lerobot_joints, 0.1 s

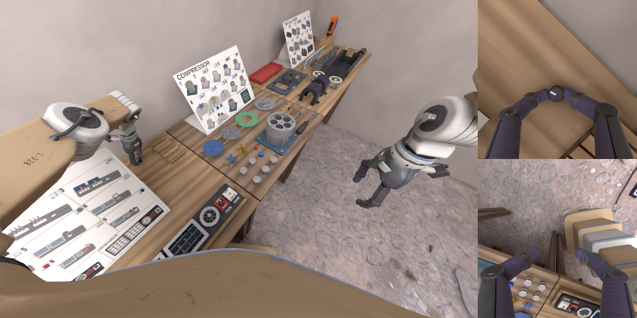R joints 113 51 -103 133 -84 13 3, 297 -302 211, 0 0 -100, -98 21 0, 50, tips 0 -34 146, 0 33 146. L joints 77 19 -136 20 -61 27 -63, 476 493 17, -4 23 -97, 98 18 0, 16, tips 0 15 146, 0 -17 146. Torso joints 567. Base. Camera 91 6 606, 58 5 -81, 8 -100 0
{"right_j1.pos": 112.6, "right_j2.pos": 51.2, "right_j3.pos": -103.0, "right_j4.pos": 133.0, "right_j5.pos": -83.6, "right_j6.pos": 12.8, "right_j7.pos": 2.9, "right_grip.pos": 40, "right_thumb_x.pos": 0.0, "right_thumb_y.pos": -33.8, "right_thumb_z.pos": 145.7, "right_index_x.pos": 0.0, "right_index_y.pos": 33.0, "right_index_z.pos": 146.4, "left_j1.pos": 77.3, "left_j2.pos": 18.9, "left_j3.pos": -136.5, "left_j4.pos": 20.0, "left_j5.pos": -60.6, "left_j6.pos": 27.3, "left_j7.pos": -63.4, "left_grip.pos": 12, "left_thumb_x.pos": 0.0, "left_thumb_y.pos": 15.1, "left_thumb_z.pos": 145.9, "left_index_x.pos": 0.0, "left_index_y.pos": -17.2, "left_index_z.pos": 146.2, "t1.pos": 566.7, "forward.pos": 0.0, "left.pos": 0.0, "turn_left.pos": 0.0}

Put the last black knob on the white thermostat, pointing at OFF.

{"right_j1.pos": 112.5, "right_j2.pos": 51.2, "right_j3.pos": -103.1, "right_j4.pos": 133.0, "right_j5.pos": -83.6, "right_j6.pos": 12.8, "right_j7.pos": 3.0, "right_grip.pos": 40, "right_thumb_x.pos": 0.0, "right_thumb_y.pos": -34.0, "right_thumb_z.pos": 145.7, "right_index_x.pos": 0.0, "right_index_y.pos": 33.3, "right_index_z.pos": 146.4, "left_j1.pos": 78.6, "left_j2.pos": 20.4, "left_j3.pos": -131.2, "left_j4.pos": 21.4, "left_j5.pos": -63.8, "left_j6.pos": 22.8, "left_j7.pos": -66.6, "left_grip.pos": 1, "left_thumb_x.pos": 0.0, "left_thumb_y.pos": -1.9, "left_thumb_z.pos": 139.0, "left_index_x.pos": 0.0, "left_index_y.pos": 6.6, "left_index_z.pos": 135.4, "t1.pos": 567.1, "forward.pos": 0.0, "left.pos": 0.0, "turn_left.pos": 0.0}
